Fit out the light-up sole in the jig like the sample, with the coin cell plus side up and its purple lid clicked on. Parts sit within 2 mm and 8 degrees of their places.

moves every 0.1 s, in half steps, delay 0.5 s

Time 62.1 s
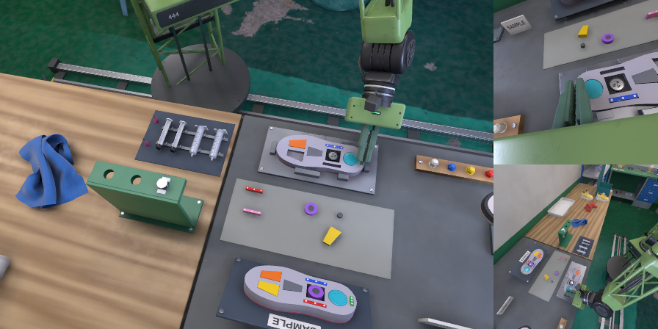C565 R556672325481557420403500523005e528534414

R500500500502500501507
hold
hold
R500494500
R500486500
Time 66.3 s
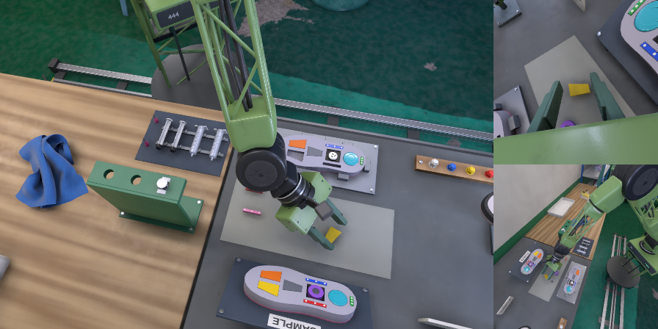C565 R540675287562568460446500416049e478539377

hold
R500500500500500500483
hold
hold
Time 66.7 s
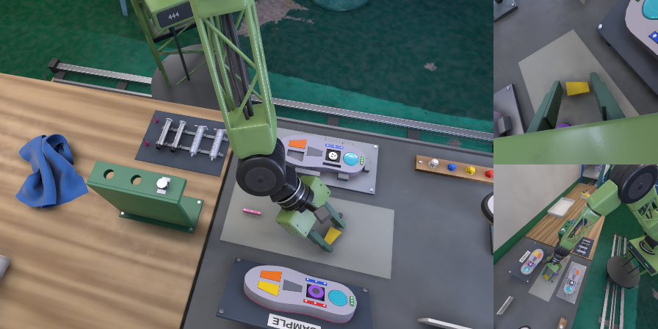C565 R540678287562568461446500416049e479541375

hold
hold
R500500500500500500493
R500500500500500500504
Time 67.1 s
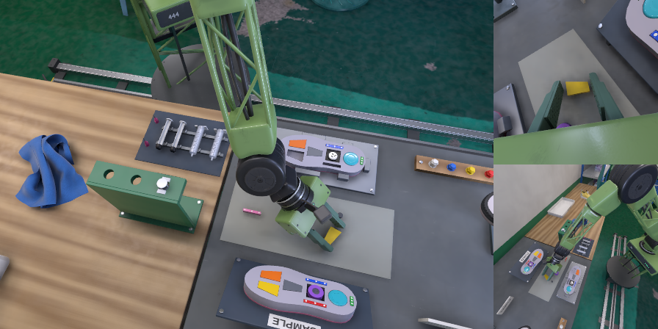C565 R540678287562568461446500416042e479541375

hold
hold
hold
hold
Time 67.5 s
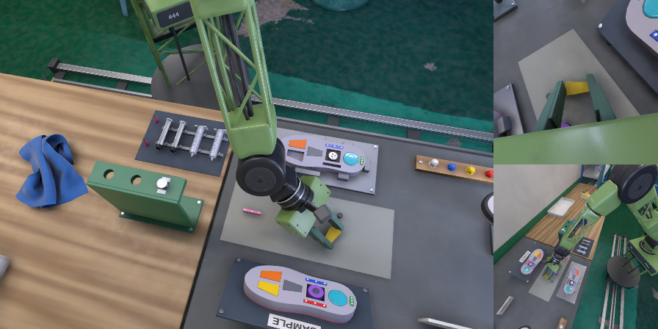C565 R540678287562568461446500416037e479541375

R500484500
R499468504502502501500
R492464521507508504500
R485474537514516508500
R480482548519524512500
R477490550521530514500
R477496550520534516500
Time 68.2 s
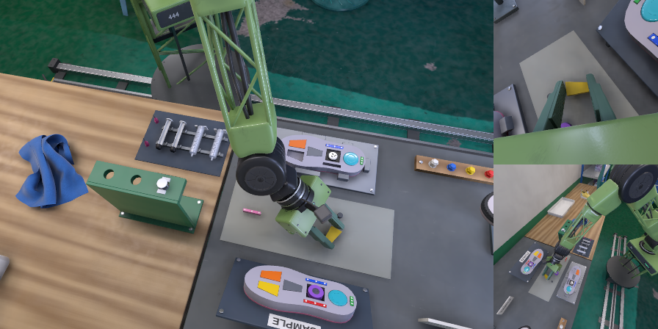C565 R540676287562568460446500416037e478540376

R478496546516536515500
R480498540513536514500
R482498534509532513500
R484500535505530512500
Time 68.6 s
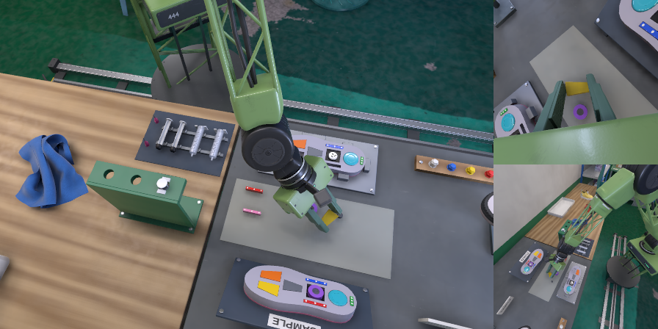C565 R537671295552575461435505424037e479532384

R481500538503536511500
R479500542501540511500
R478500539497536510500
R481502536493532508500
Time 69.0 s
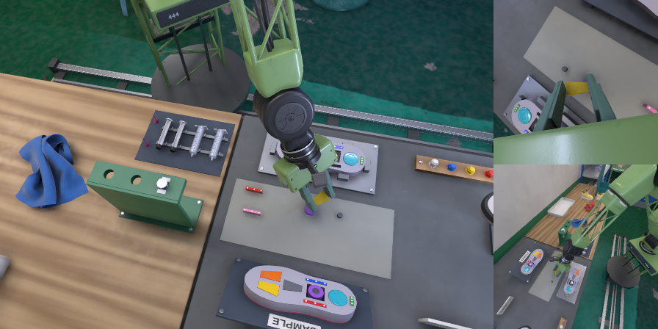C565 R532670305532585458416505446037e483523394

R482500534490534507500
R480498540486538506500
R478498541480538503500
R479498544477536500500
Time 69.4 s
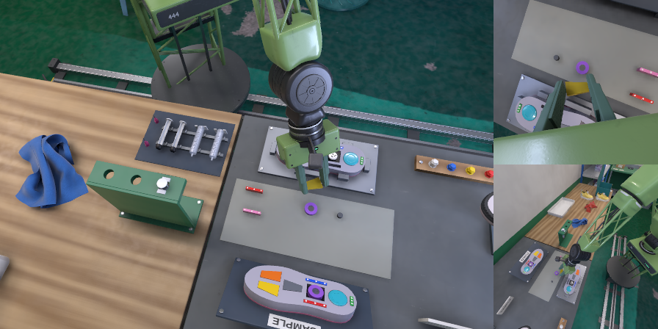C565 R528669313513587452404499471037e488519401

R482498541476534497500
R483502537476530495500
R485504531478522496500
R489504524485514496500
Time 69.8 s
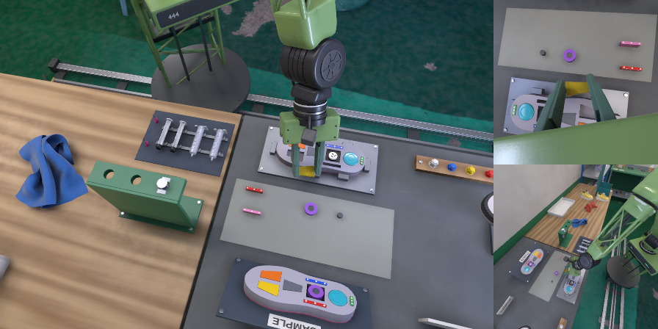C565 R524669320498583444400493493037e493518406

R494504515490508497500
R496504507496504499500
R501504502
hold
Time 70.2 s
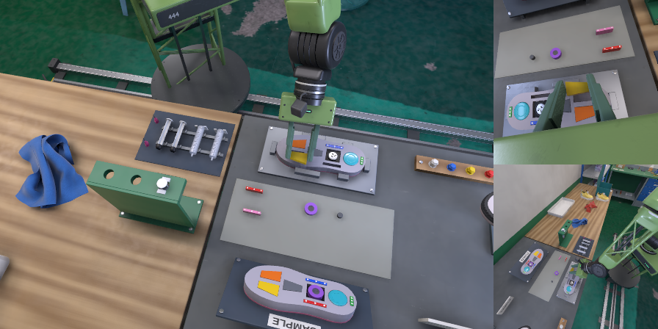C565 R520669329486572432402497517037e500518411

hold
hold
hold
hold
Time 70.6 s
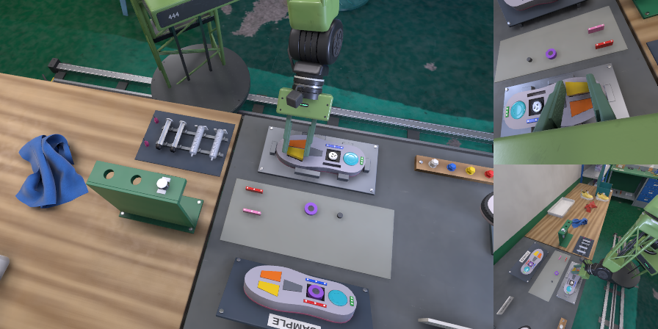C565 R519670332483568428403500523037e504519411

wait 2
R500502500
R500504500498502499500
R500508500
R500508500
R500508500
R500506500
hold
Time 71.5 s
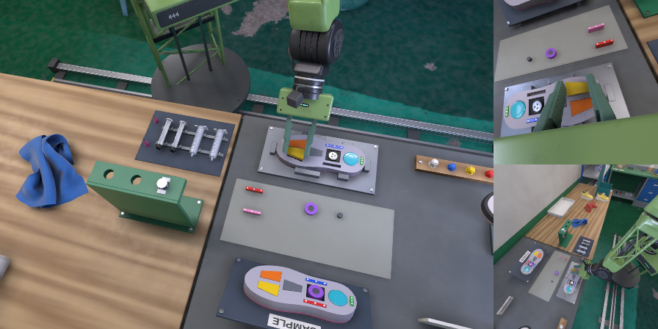C565 R519670332483568428403500523037e504519411

hold
R500500500
hold
hold
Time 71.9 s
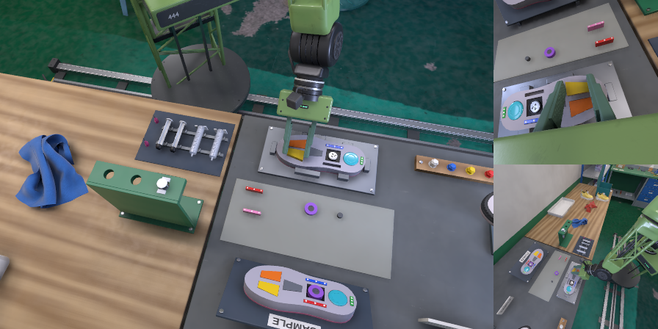C565 R519672332483567428403500524037e505521410

R500500500500500500510
R500500500500500500506
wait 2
R500494500
R500484500
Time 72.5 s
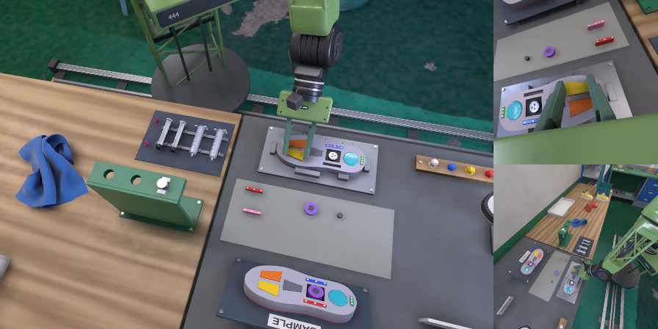C565 R519672332483567428403500524037e505521410

R484478489
R458482467498500501500
R435488446498502501508
R423494436496502501500
R423502436496502501500
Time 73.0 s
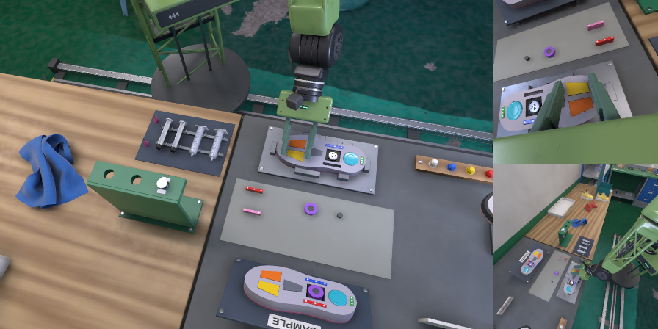C565 R519671331483567428403500523043e505520411

R428512440496502501500
R446516455496500501500
R469516477
R490510493
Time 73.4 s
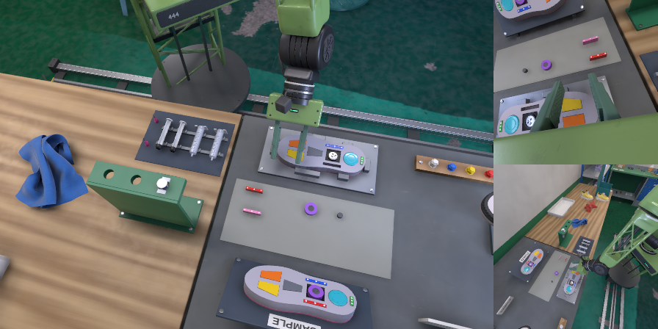C565 R511668325482567428403500524046e498519408

hold
R500502500
hold
hold
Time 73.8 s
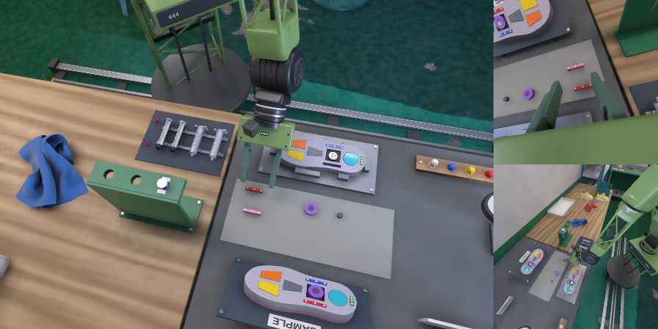C565 R496670313481564426403500525051e489522399

hold
R500512500
R500524500
R500528500
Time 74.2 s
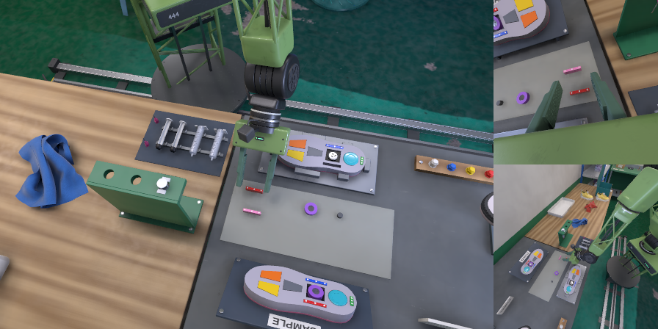C565 R495671312481564425403500525051e488523397

R500522500
R500516500
R500510500
R500504500
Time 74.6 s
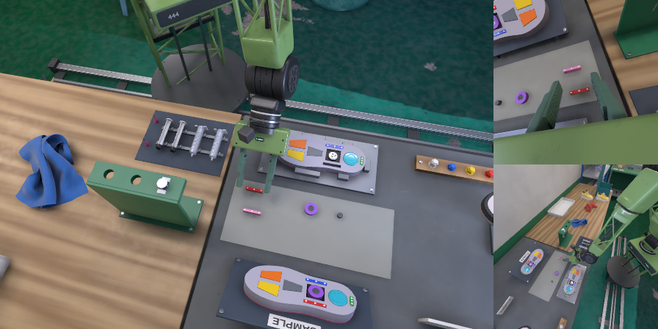C565 R495673312481564425403500525051e488523396

R500502500
R500502500500500500482
hold
hold
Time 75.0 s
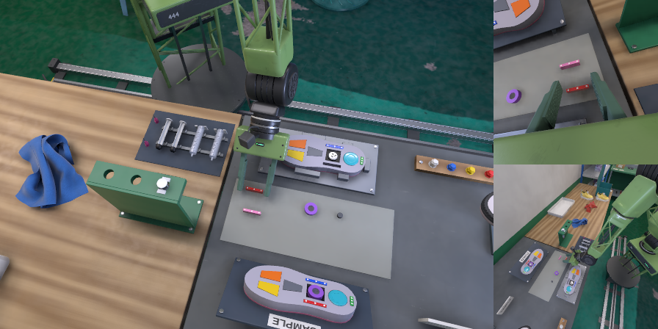C565 R495677312481564425403500525051e490527393

hold
hold
hold
hold
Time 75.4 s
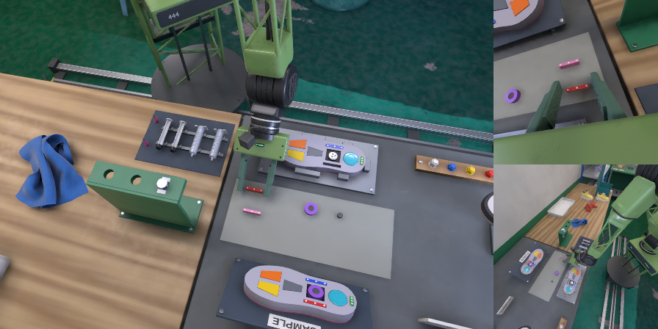C565 R495678312481564425403500525048e490528393

R500500500500500500490
hold
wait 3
R500482500
R504466501
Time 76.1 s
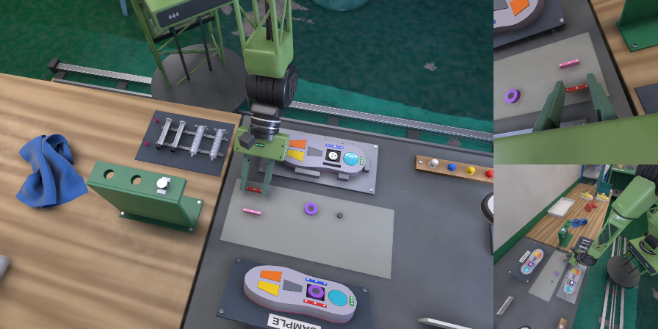C565 R495678312481564425403500525039e490528393

R524460509
R550468515
R571474521
R581480523
R585486525500498500500
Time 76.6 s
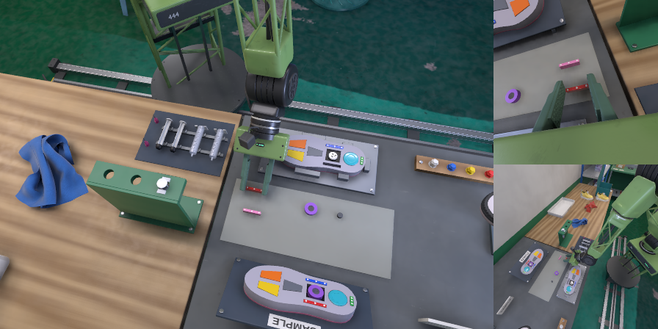C565 R495677312481564425403500525039e490527393

R586492525
R587496523
R585500523
R579502523500498500500
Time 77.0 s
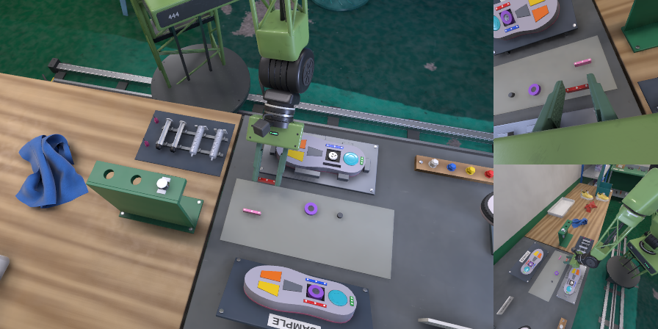C565 R504669315481564425403500525039e494522401

R569506520
R550508515
R529510508
R513506504
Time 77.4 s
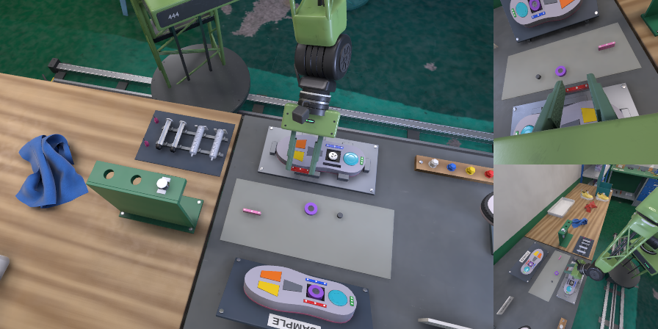C565 R523667320482564425403500524039e505523408

R504504499
hold
R500500500
hold
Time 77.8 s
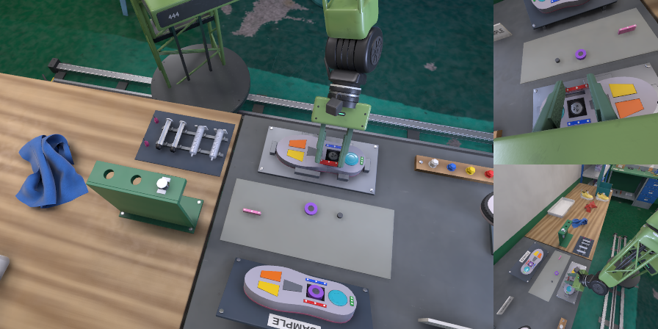C565 R538668324482564425403500523039e514525412

hold
hold
hold
hold
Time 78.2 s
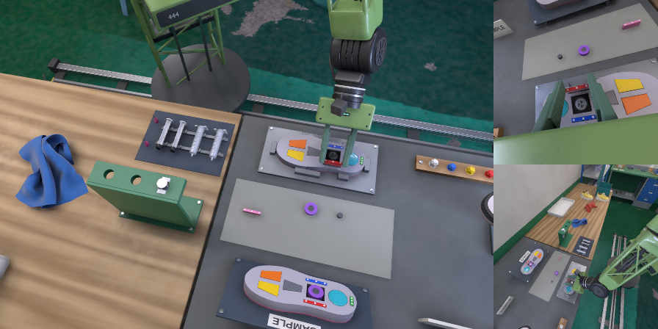C565 R540669324482564425403500523039e515526412

R500502500
R498504499500502500500
R498508499
R500508500
R500508500
R500508500
hold
R500504500
hold
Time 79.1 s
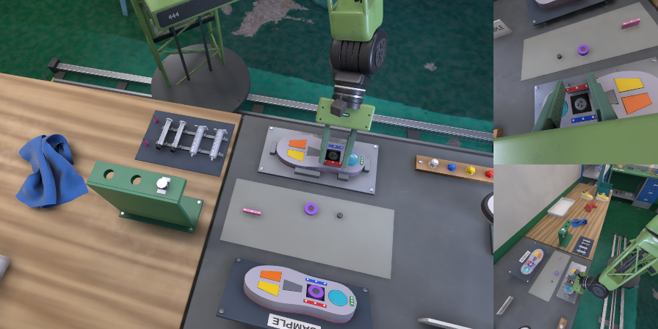C565 R539670324482564425403500524039e516527411

hold
hold
R500500500500500500510
R500500500500500500506
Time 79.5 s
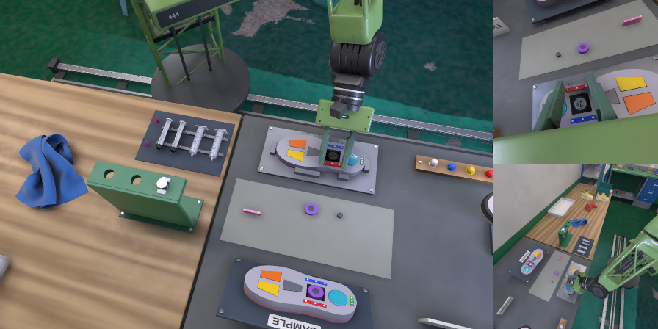C565 R539672324482564425403500524039e516528410

hold
hold
R500494500
R500484500
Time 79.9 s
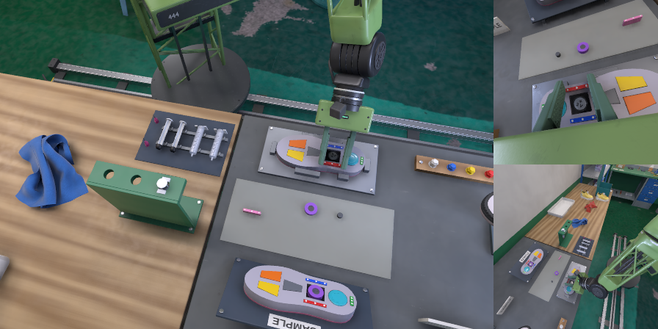C565 R539672324482564425403500524039e517528410

R492478485
R479480458
R465488434498500501494
R458496421496500501500
R458506421496500501500
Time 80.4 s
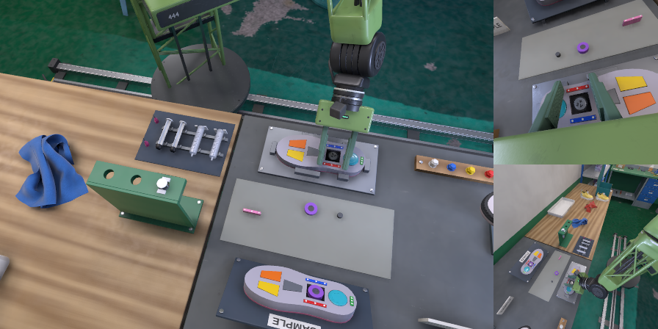C565 R539671324482564425403500524045e516528411

R460516428
R472520446498498501500
R486518471
R495512490498500499500
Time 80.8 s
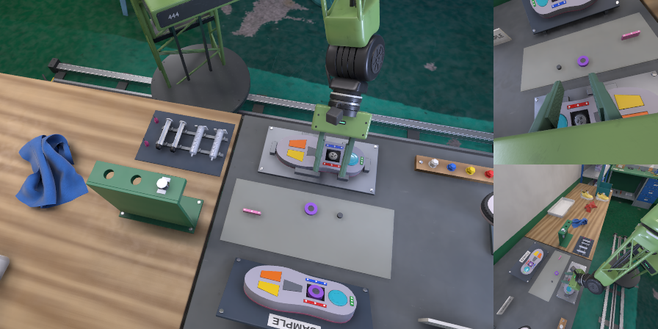C565 R534667314481563425403500524040e510527405

hold
R500502500
hold
hold
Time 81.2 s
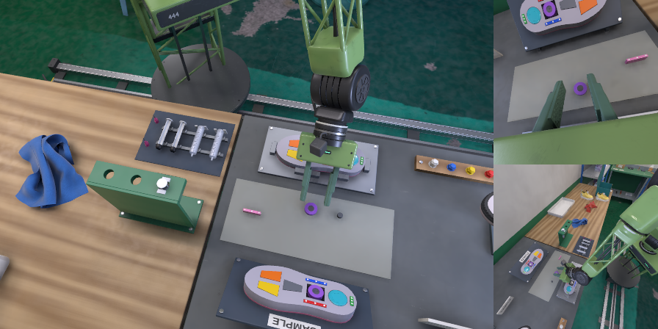C565 R526671301481562423403499523039e506532397

hold
R502512501
R502524501
R502528501
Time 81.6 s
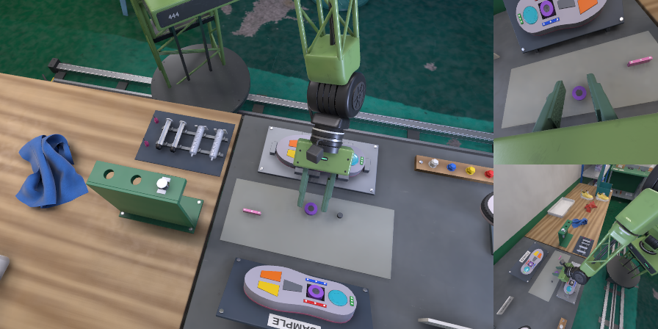C565 R526672300481561423403500524039e506533396

R500522500
R500516500
R500512500
hold
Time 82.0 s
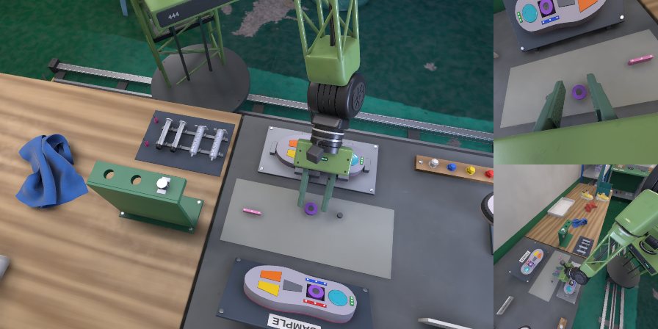C565 R526675300481561423403500524039e507535395

R500502500
R500500500500500500482
hold
hold
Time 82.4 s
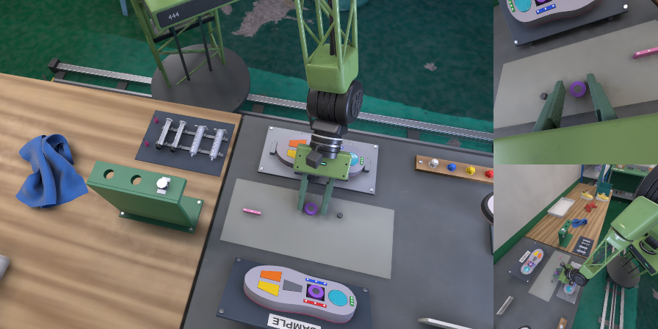C565 R526678300481561423403500524039e508537394

hold
hold
hold
R500500500500500500492
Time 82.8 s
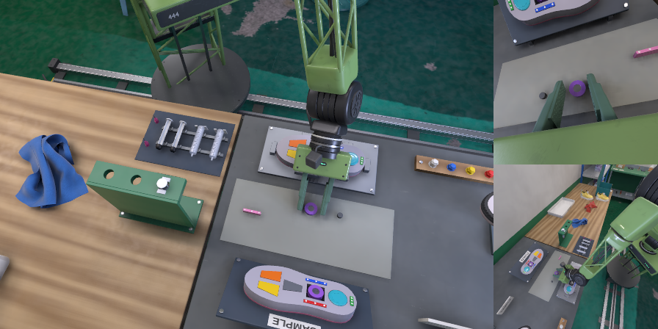C565 R526678300481561423403500524030e508537393

hold
hold
hold
hold
R500484500
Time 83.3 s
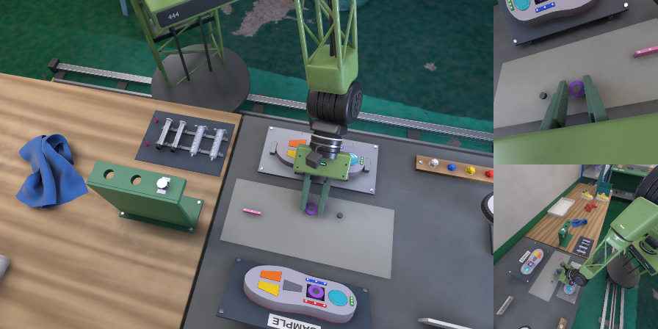C565 R526678300481561423403500524027e508537393

R501468502
R508460521
R519464541
R527470558
R532478568
R535488573
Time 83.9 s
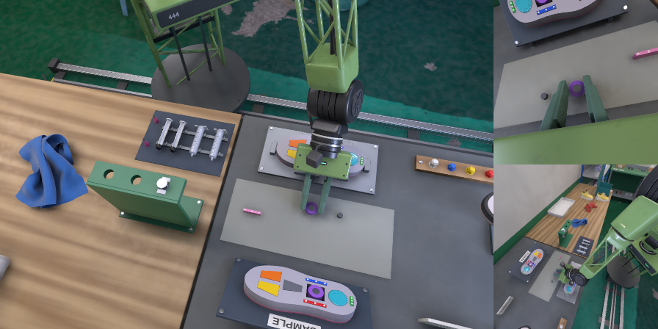C565 R527676300481561423403500524027e508536394

R535492575
R530502567
R526506560
R519510543
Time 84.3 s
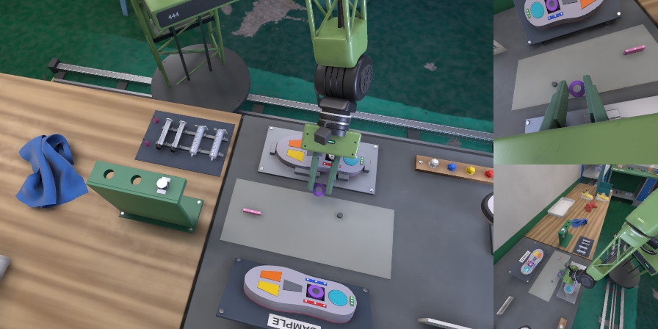C565 R531669310481561423403500523027e509530402

R514510525
R507508510
R503504505
hold
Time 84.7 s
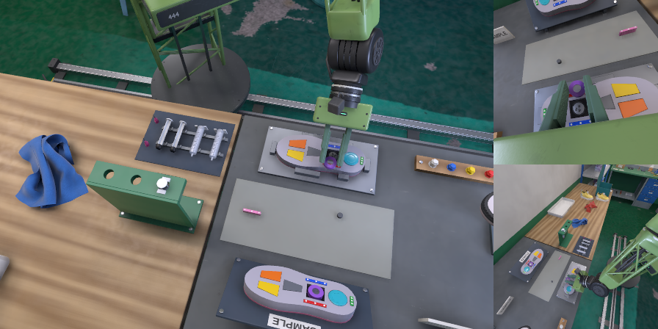C565 R538668325481561423403500524027e515526411

hold
hold
hold
hold
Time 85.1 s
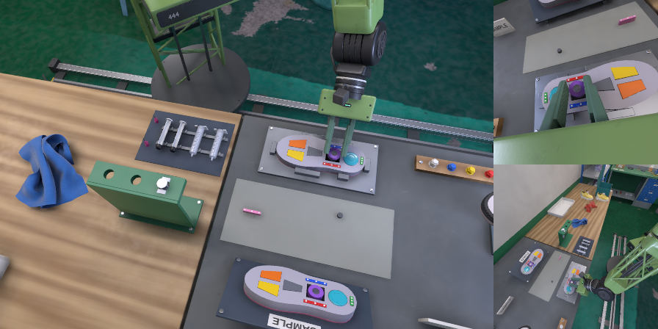C565 R541670330481561423403500524027e519526414

hold
hold
R498502499500498500500
R498506499
R500508500
R500508500
R500506500
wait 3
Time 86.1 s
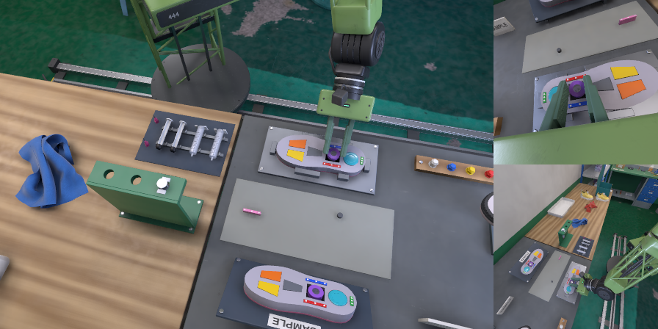C565 R541671330482561423403500523027e519527414

R500502500500500500510
R500502500500500500506
hold
hold
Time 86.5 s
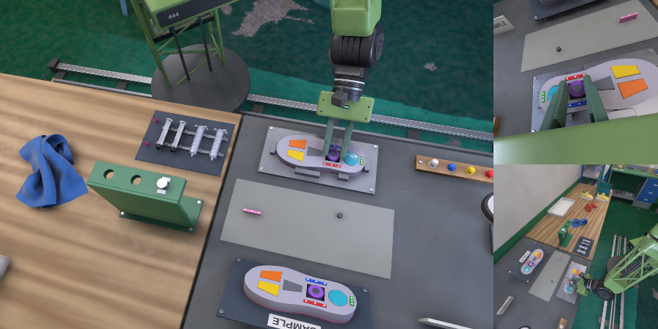C565 R541671330482561423403500523027e519527413

R499498498
R498494493
R498492493500500500467
hold
hold
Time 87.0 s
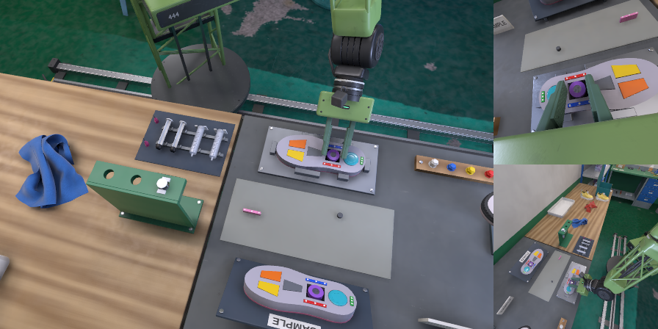C565 R541672330482561423403500523033e519528413

hold
hold
hold
R500504500
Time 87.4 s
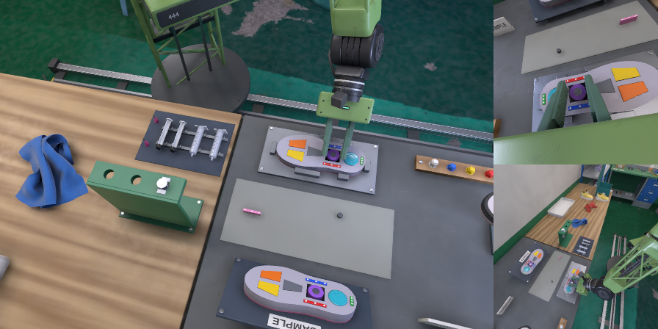C565 R540671329482561423403500523020e518527413

R500508500
R500512500
R500512500
R501510498
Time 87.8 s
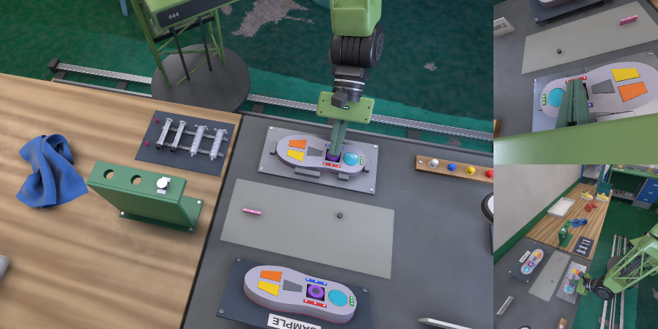C565 R540671329482561423403500523000e518527413

R501514498
R501516498
R501518498
hold
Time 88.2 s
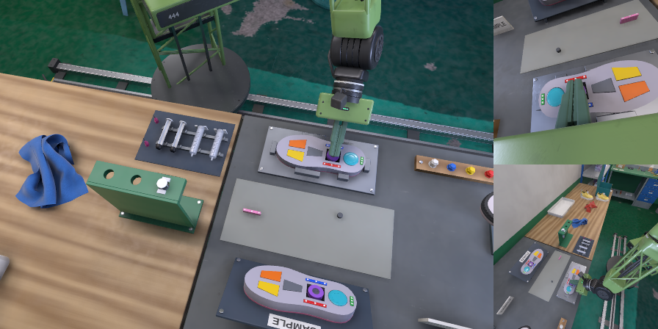C565 R540672329482561423403500523000e519528413

hold
R499494498
R499468498
R499442502
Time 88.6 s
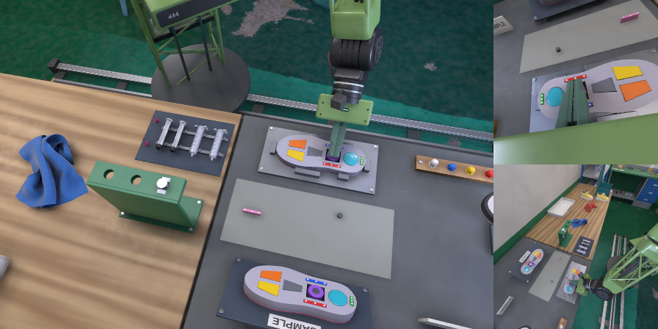C565 R540672329482560422403500523000e520529412

R500432508501500498540
R499430512500500500540
R495428517500500500540
R494436529500500500540
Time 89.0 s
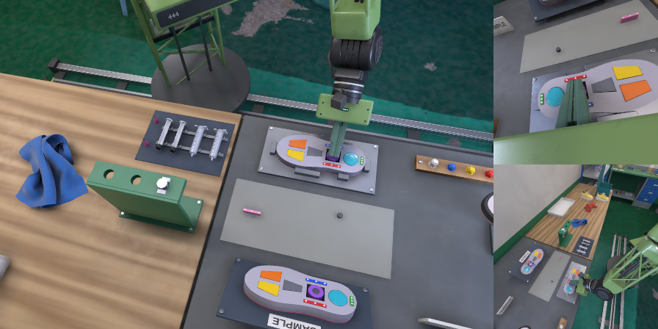C565 R540671328482561423403500523000e518527414

R492450535500500500540
R495472530500500500540
R497488518500500500540
R500498508500500500536
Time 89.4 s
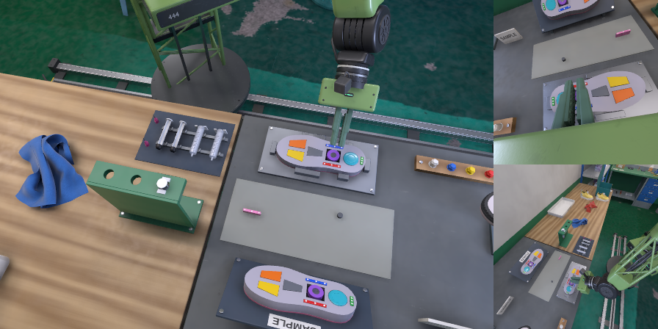C565 R540659330482561423403500523012e513519420

R499502504
R499502502
hold
hold
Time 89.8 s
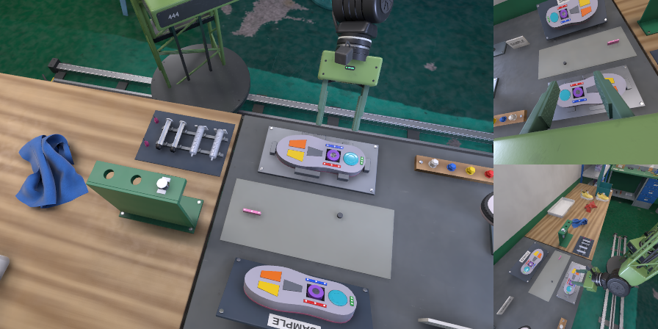C565 R539648336482561423403500523069e508511428

hold
hold
hold
hold
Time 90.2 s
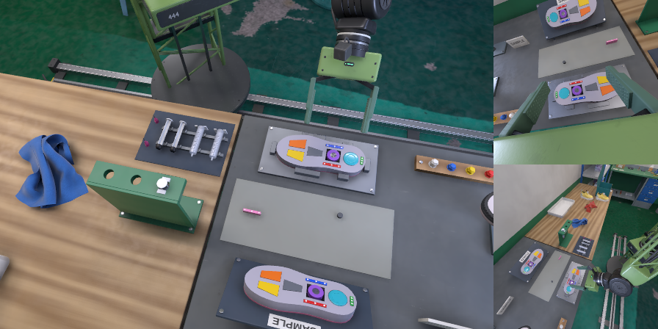C565 R539648338482561423403500523104e508510429

hold
hold
hold
hold
